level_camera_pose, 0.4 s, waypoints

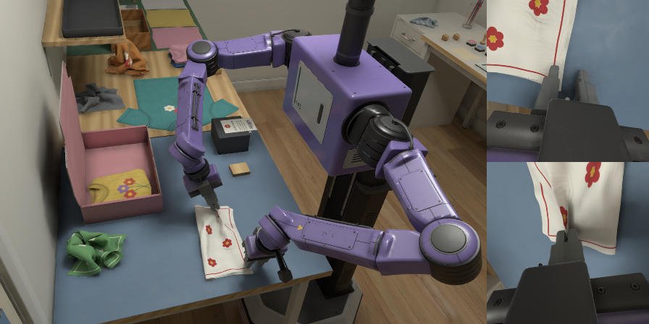R -22 861 824, 36 93 -2, -90 34 -27, 3. L 92 873 641, -17 95 26, 95 10 29, 25. Base. Camera 896, 5 64 76, 100 -7 0
R495715456536593498410534473003 L523718410483595526595510529025 B500500500

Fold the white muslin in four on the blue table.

R494718456527596497408526472000
